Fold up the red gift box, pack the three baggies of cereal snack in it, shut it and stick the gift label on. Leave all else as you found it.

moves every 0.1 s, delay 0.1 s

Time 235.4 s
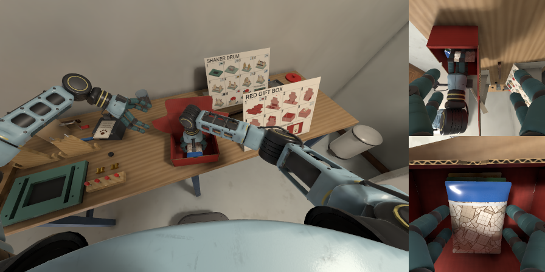C556 R487649336500600500401500486074t519456631i519546631m481546631r481455631e555588300 L438607346568573510486500599098t518557631i519443631m481443631r481557631e383563266 E495556

R502499499
hold
hold
R502500499
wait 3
Rt500505500i500492500m500493500r500506500
Rt500502500i500497500m500498500r500502500
Rt500499500i500501500m500501500r500499500
Rt500497500i500503500m500503500r500497500
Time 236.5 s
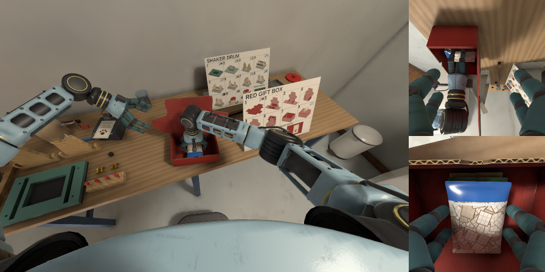C556 R488649336500600500401500486076t519455631i519548631m481547631r481454631e556588300 L438607346568573510486500599098t518557631i519443631m481443631r481557631e383563266 E495556

Rt500495500i500505500m500505500r500495500
Rt500487500i500511500m500511500r500488500
Rt500490500i500508500m500508500r500491500
Rt500495500i500504500r500495500
Rm500501500
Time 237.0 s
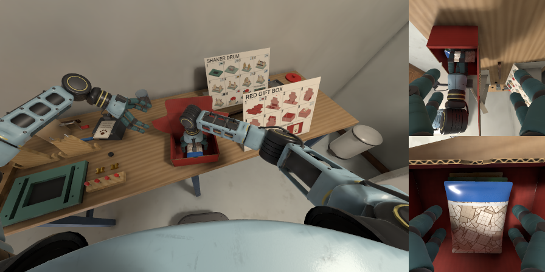C556 R488649336500600500401500486096t519444631i519556631m481555631r481445631e556588300 L438607346568573510486500599098t518557631i519443631m481443631r481557631e383563266 E495556

hold
R501497499
R501489498
R501478497500499500500
R503461496e505487509
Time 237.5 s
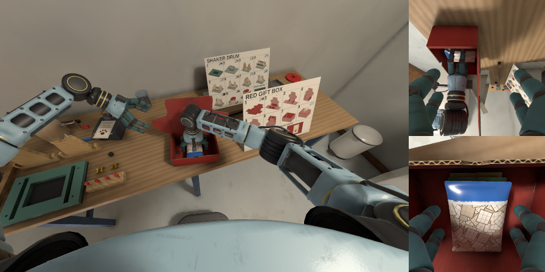C556 R488647335500600500401500486097t519444631i519557631m481556631r481444631e556587300 L438607346568573510486500599098t518557631i519443631m481443631r481557631e383563266 E495556

R507449496499498499500e510482511
R523447497499494499500
R539452498499490500500
R555461499499486500500
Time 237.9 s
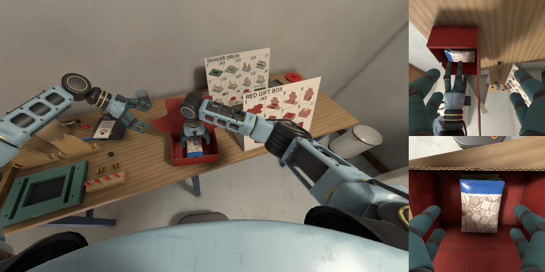C556 R491633335500600500402500483097t519444631i519557631m481556631r481444631e560583303 L438607346568573510486500599098t518557631i519443631m481443631r481557631e384563266 E495556

R565468500499484500500
R569472501500482499500
R571474501500482499500
R571475501500482499500
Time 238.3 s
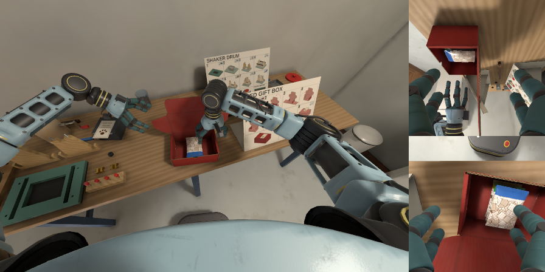C556 R510622335500600500406500466097t519444631i519557631m481556631r481444631e576579302 L438607346568573510486500599098t518557631i519443631m481443631r481557631e383563265 E495556

R569476502500481500500
R558474506500475501500 L501499499
R545473511501468503500
R527473515503461506500
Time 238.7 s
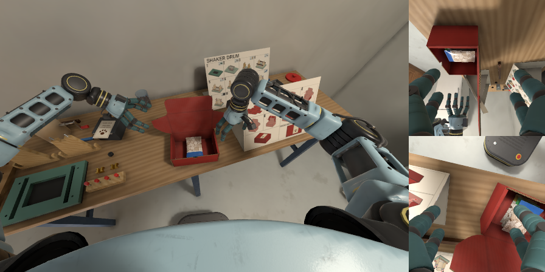C556 R530614337498600501417499445097t519444631i519557631m481556631r481444631e593574297 L438607346568573510486500599098t518557631i519443631m481443631r481557631e383563266 E495556

R513475519504458508500
R503476521504456509500
R498476522505456509500
R495477523505455510500
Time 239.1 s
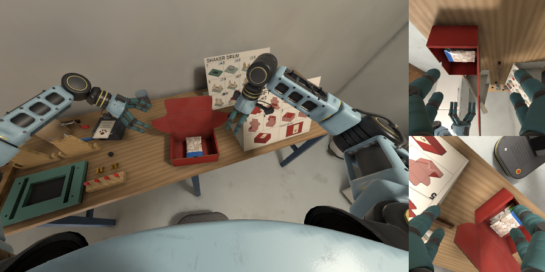C556 R534606343489599501450496414097t519444631i519557631m481556631r481444631e599570295 L438607346568573510486500599098t518557631i519443631m481443631r481557631e383563266 E495556

R493478524505456510500
R487484526505458510500
R482492529505462509500
R479502527504473506500
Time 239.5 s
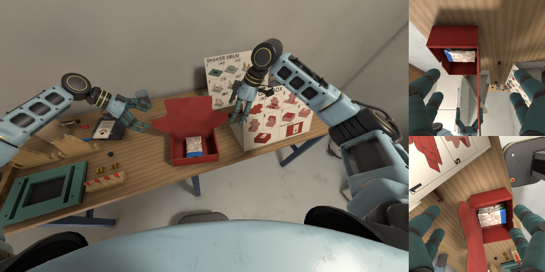C556 R531600351478598498496497400097t519444631i519557631m481556631r481444631e595567298 L438607346568573510486500599098t518557631i519443631m481443631r481557631e383563266 E495556

R479509521
R485510512502493501500
R491506505
hold
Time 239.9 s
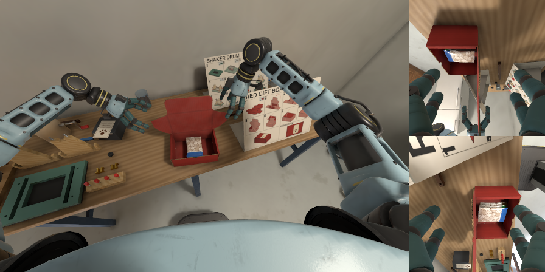C556 R525602358475597496514499401097t519444631i519557631m481556631r481444631e588567302 L438607346568573510486500599098t518557631i519443631m481443631r481557631e383563265 E495556

hold
R501500499
hold
Rt500506500i500493500m500494500r500506500 L501500499t500494500i500505500m500506500r500495500
R500503499t500512500i500487500m500488500r500512500 L503502499t500488500i500511500m500512500r500489500
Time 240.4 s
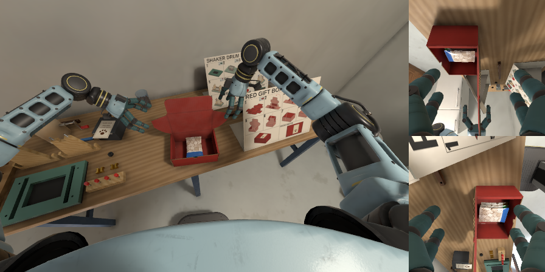C556 R525603358475597496515500401097t519444631i519557631m481556631r481444631e587567303 L438607346568573510486500599098t518557631i519443631m481443631r481557631e383563265 E495556

R499507498499501501500t500512500i500487500m500488500e500499500 L506504500t500488500i500511500m500512500r500489500
R498512498t500512500i500487500m500488500r500511500e499501500 L510508500t500489500i500511500m500511500r500489500
R497516498t500512500i500488500m500488500r500511500e498505499 L513511501499500500500t500488500i500511500m500511500r500489500
R497518498t500512500i500488500m500488500r500512500e497507499 L514513501t500488500i500511500m500512500r500489500
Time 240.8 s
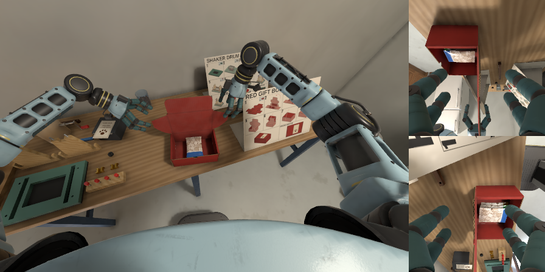C556 R524605358474597496514500401070t519457631i519543631m481544631r481455631e587567303 L439608346568573510486500599074t519544631i519454631m481455631r481546631e384564266 E495556

R496519498t500512500i500488500m500488500r500512500 L514514501t500488500i500511500m500511500r500489500
R496518498t500512500i500488500m500488500r500512500 L513513500t500488500i500512500m500512500r500489500
R496517498t500510500i500488500m500488500r500512500 L513512500t500488500i500512500m500512500r500488500
R496516498t500505500i500495500m500495500r500505500 L512512500t500495500i500512500m500511500r500488500
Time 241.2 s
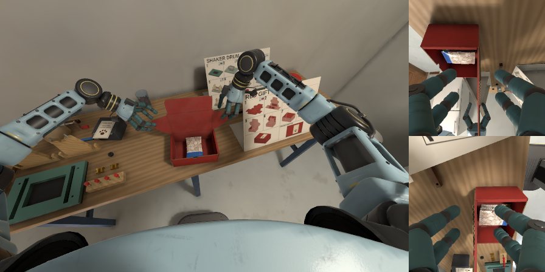C556 R523611358474597496514499401041t519473631i519529631m481530631r481469631e586570302 L443613347568573509486501599046t519529631i519467632m481468631r481534632e385565268 E495556

R497516498t500503500i500495500m500495500r500506500 L512512500t500496500i500506500m500506500r500494500
R497514498t500503499i500496499m500496499r500505499 L511511500t500499499i500502499m500501499r500497499
R497512498t500508498i500488497m500488497r500513497 L510509500t500494499i500507498m500507498r500493498
Rt500503500i500496499m500495499r500505499 Lt500499500i500502500m500502500r500497500
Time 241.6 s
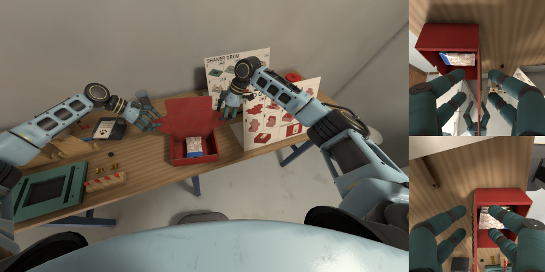C556 R521616358474597496514499401027t519479631i519522631m481523631r481477631e585572302 L447617347568573509486501599029t519522631i519477631m481477631r481524631e387567269 E495556

Rt500498501i500502501m500501501r500499501 Li500501500
hold
hold
Rr500498500
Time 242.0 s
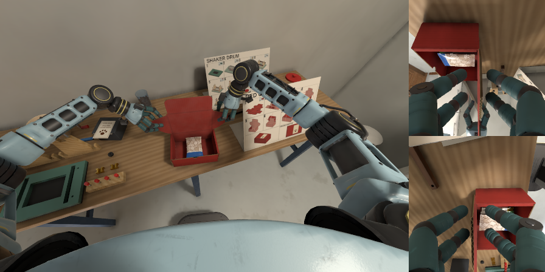C556 R521618357474597496514499401023t519480631i519519631m481519631r481481631e585573302 L449618347568573509486501599025t519521631i519479631m481479631r481521631e387568270 E495556

R501500499
Rt500505500i500495500m500495500r500506500 Lt500495500i500505500m500505500r500494500
Rr500505500
Rt500505500i500495500m500495500r500505500 Lt500495500m500505500r500494500
Rt500505500i500495500m500495500r500506500 Lt500495500i500505500m500505500r500494500
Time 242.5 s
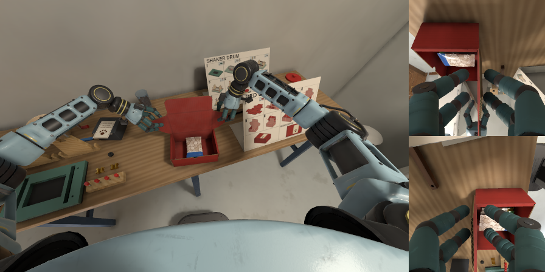C556 R521618357474597496514499401017t519484631i519517631m481517631r481483631e585573302 L449618347568573509486501599018t519516631i519483631m481483631r481516631e387568270 E495556

Rt500505500i500495500m500495500 Lt500495500i500505500m500505500r500494500
Rt500505500i500495500m500495500r500505500 Lt500495500i500505500m500505500r500494500
Rt500505500i500495500m500495500r500506500 Lt500495500i500505500m500505500r500494500
Rt500505500i500495500m500495500r500506500 Lt500495500i500505500m500505500r500494500
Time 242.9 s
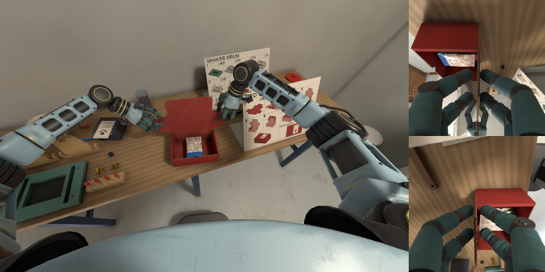C556 R521618357474597496514499401006t519489631i519511631m481511631r481489631e585573302 L449618347568573509486501599006t519511631i519488631m481488631r481510632e387568270 E495556

Rt500505500i500495500m500495500r500506500 Lt500495500i500505500m500505500r500495499
Rt500501500i500495500m500497500r500502500 Lt500498500i500505500m500501500r500498499
Rt500506497i500492496m500491496r500509496 Lt500497498i500505498m500506497r500494497
Rt500511493i500483490m500482490r500518490 L501500499t500491495i500513493m500515492r500485492
Rt500516491i500477486m500476486r500524485 Lt500485492i500521488m500522488r500477487
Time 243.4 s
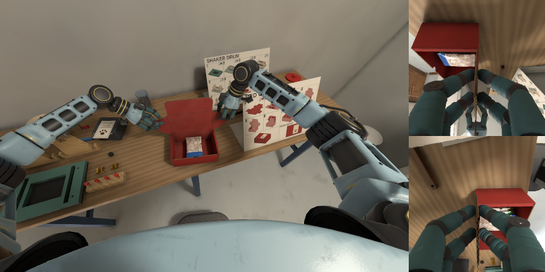C556 R521618357474597496514499401000t519493631i519508631m481508631r481493632e585573302 L449618347568573509486501599000t519507631i519492631m481491631r481507631e387568270 E495556

Lt500485492i500522487m500523487r500475486
Lr500476486
Rt500514493
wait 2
R501499497500503500500 L500500497500497501500
R501499495500507500500 L500500495500494501500
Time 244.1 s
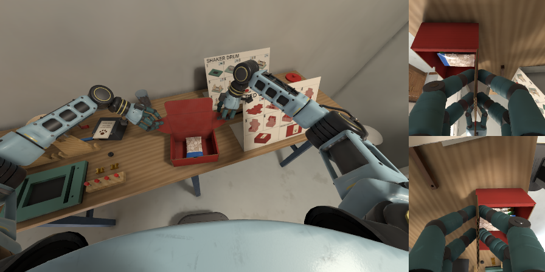C556 R521618357474596496514499401000t519494630i519507631m481507631r481494631e585573302 L449618347568573509486501599000t518506630i519493631m481492631r481506631e387568270 E495556

R501499493500513500500 L501500492501488501500
R501499490501517500500 L502500490501483501500
R501499489501521500500 L503500488501479500500
R500499488501523500500 L504500487501477500500
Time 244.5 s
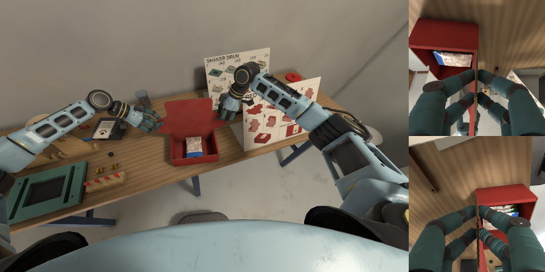C556 R521618356474597500500500400000t518494630i519507631m481507631r481494631e587574300 L449618346565574519473500596000t518506630i519493631m481492631r481505631e385567266 E495556

R500500488501525500500 L505500486501476500500
R498500488501525501500 L506500486501475500500e488488481
R498500488501526501500 L507500487501475500500
R497499488501525501500 L507501487501475500500
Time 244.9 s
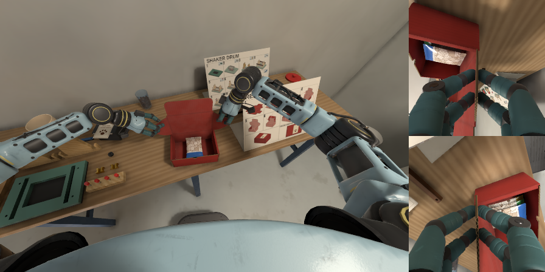C556 R521618352475596508474501404000t518493630i519507630m481507631r481494631e591575298 L450619343558573536448498586000t518506630i519493630m481492631r481505631e380565259 E495556

R496500488501526501500 L508501488501475499500
R496500489501526501500 L509501488501475499500
R495500489501526501500 L510501489501475499500
R494500489501525501500 L511501490502475499500
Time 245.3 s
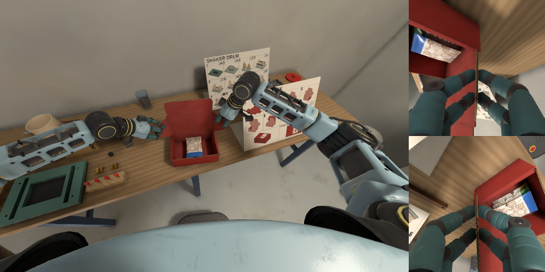C556 R519618349477596516448502415000t518493630i519507630m481507631r481494631e593577296 L452619340546572551427498568000t518506630i519493630m481492631r481505631e378563255 E495556

R493499490501525501500 L512501491502474500500
R493500490501525501500 L512501492502474499500
R493500490502525502500 L513501492503474499500
R492501489503525502500 L513502492504474499500
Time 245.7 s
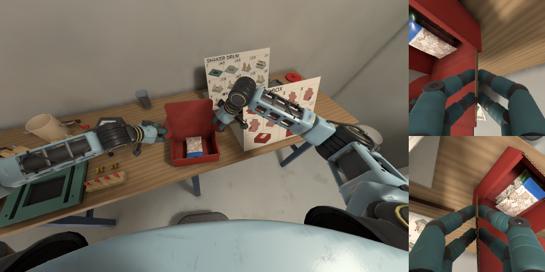C556 R518619347482595523427503432000t518493630i519507630m481507631r481494631e593579295 L455619337531571563411497546000t518506630i519493630m481493630r481506631e379566255 E495556

R492502488505526503500 L513503492506474499500
R492502488505525503500e494507499 L514503492507474499500
R492503489506524504500e493506500 L514504492507475499500
R491502490506523504500e492508500 L513504493507476498500
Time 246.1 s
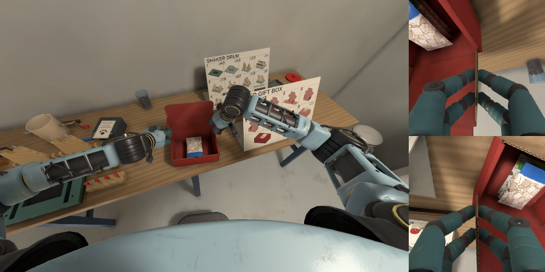C556 R515619344487594532411503455000t519494630i519507630m481507631r481494631e591581295 L458620335512567574402497520000t518506630i519493630m481493630r481506631e383574259 E495556

R491503491506522504500 L513504494507477498500
R491502491506522504500 L512504494507478498500
R491502492505521504500 L512504495506479497500
R492502493505519504500 L511504495506480497500
